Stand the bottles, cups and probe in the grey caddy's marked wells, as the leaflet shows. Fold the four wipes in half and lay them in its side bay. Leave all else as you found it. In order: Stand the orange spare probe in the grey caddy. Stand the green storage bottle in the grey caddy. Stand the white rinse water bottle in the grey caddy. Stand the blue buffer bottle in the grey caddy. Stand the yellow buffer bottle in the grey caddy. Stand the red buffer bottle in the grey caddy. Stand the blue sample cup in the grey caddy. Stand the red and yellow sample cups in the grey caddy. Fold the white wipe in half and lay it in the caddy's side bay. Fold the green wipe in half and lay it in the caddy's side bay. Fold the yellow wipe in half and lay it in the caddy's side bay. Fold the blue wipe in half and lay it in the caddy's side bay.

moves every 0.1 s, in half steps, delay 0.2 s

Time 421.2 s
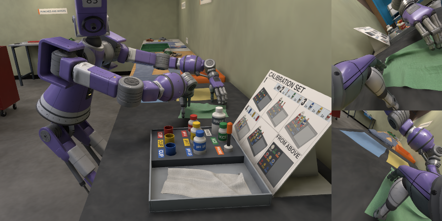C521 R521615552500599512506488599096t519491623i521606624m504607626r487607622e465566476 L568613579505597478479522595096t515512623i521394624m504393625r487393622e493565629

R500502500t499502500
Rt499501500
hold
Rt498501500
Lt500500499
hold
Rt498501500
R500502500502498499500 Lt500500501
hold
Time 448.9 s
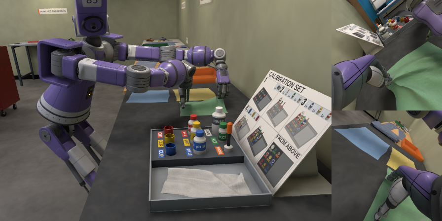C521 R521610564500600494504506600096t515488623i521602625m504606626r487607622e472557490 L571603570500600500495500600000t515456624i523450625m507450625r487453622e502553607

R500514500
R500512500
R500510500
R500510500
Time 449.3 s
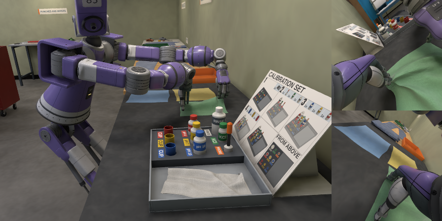C521 R520613564500600494504506600096t515488623i521602625m504606626r487607622e472559490 L571603569500600500495500600000t515456624i523450625m507450625r487453622e502553607

R500510500
R499506496
R498504491
R499504488 L500500500
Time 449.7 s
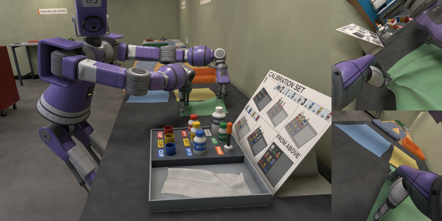C521 R520615564500600494504506600096t515488623i521602625m504606626r487607622e471560490 L571603570500600500495500600000t515456624i523450625m507450625r487453622e502553607

R501504487m500498500
R499502486
R499502486m500495501e499492488
R499502486 Le501494504
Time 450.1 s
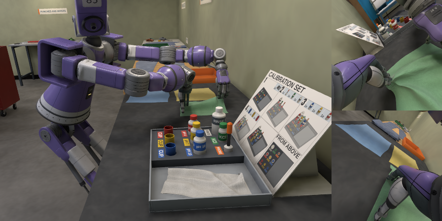C521 R520615562500600495504505600096t515488623i521602625m504610625r487607622e471560488 L571603570500600500495500600000t515456624i523450625m507450625r487453622e502553607

R499502486m500495501
R501502487m500494501
R502502489
R500502493m501494501
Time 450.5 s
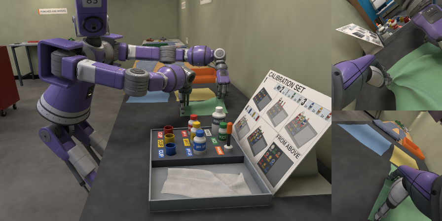C521 R520615560500600495504505600096t515488623i521602625m504609625r487607622e471560486 L571603570500600500496500600000t515456624i523450625m507450625r487453622e502552608

R499502496
R500502497m501494501
Rm500494501
hold
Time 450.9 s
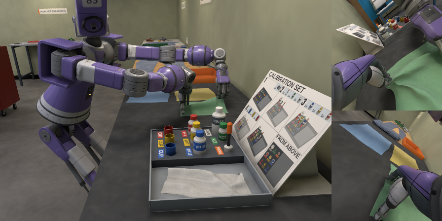C521 R520615558500600495504505600096t515488623i521602625m504607625r487607622e470560485 L571603570500600500495500600000t515456624i523450625m507450625r487453622e502552608

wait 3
Rm500495502
hold
hold
L500500500
Rt500507501i500499500m500495500r500497500
R499496498t500513501i500494500m500491499r500492500
R499488498t500515501i500491500m500488500r500489500
R500476500t500513500i500493499m500488500r500489500
R501470502502500499500t500506500i500491499m500488500r500489500
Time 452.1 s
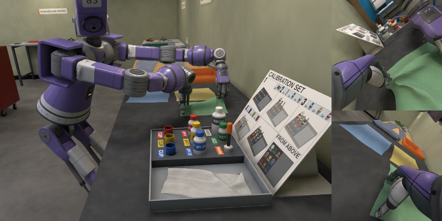C521 R520615558500600494504506600091t515495624i521599626m504603625r487603622e470560485 L571603570500600500495500600000t515456624i523450625m507450625r487453622e502552608

R501476494510500500500t500503500i500501500m500499500r500493500
R502488489520500500500t500514500i500494501m500497500r500493500
R502502486520502500500t500502500i500497500m500498500r500499500
R501508492514500499500t500507500r500498500
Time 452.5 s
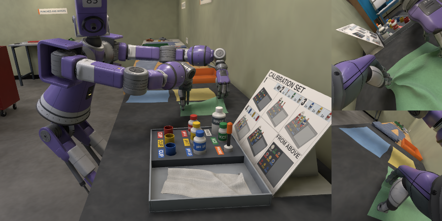C521 R520610558501600495504505600068t515506624i521589625m504589625r487590622e470558483 L571603570500600500495500600000t515456624i523450625m507450625r487453622e502552608

R499512496507500500500t501516497i500490499m500492499
R499512498503500500500t500496500i500499500m500498500
R500514500
R500514500t499487501
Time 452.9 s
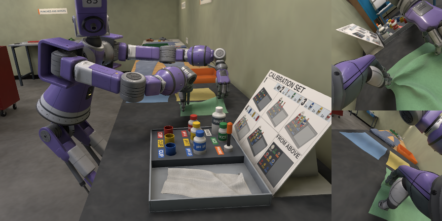C521 R520611556500600507505493600053t516517624i521584625m504586625r487586622e468562479 L571603570500600500495500600000t515456624i523450625m507450625r487453622e502552608

R500514500i500502500
R500512500
R500510500
R500508500
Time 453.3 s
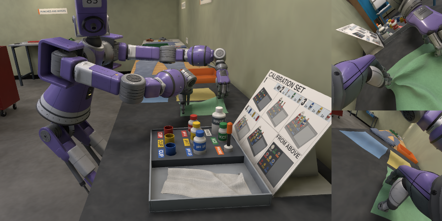C521 R520614556500600508505492600061t515509625i521585626m504585625r487586622e467564480 L571603570500600500495500600000t515456624i523450625m507450625r487453622e502552608

R499506496
R500504490
R499504486
R499504486
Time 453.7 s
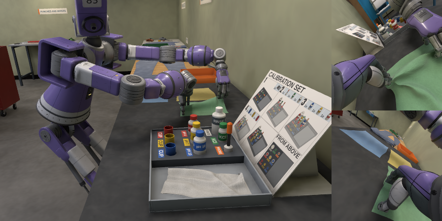C521 R520615556500600508505492600062t515509624i521585626m504585625r487586622e467565480 L571603570500600500495500600000t515456624i523450625m507450625r487453622e502552608

R499504486t500496500
R498504484t500494500e496496488
R500504483
R500504483t500492500
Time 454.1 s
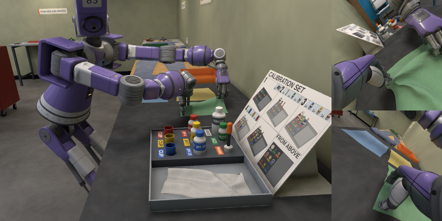C521 R520615554500600508505492600058t515512624i521585626m504585625r487586622e467565478 L571603570500600500495500600000t515456624i523450625m507450625r487453622e502552608

R500504483
R498504484t500492500
R498504484t500492500
R499504486
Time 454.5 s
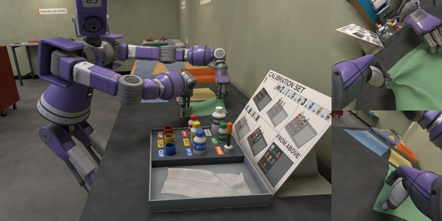C521 R520615551500600507505493600060t515511624i521585626m504585625r487586622e466564476 L571603570500600500495500600000t515456624i523450625m507450625r487453622e502552608

R499504486
R501504487t501494499
R500504490
hold
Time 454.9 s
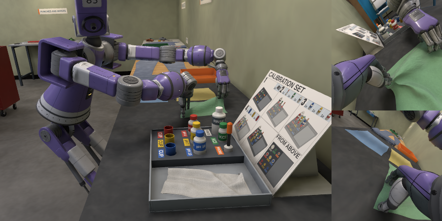C521 R520615548500600507505493600062t515508625i521585626m504585625r487586622e465564474 L571603570500600500495500600000t515456624i523450625m507450625r487453622e502552608

hold
Rt500496500
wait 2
R500494497t500497501
R500486497
R500474500t500501501
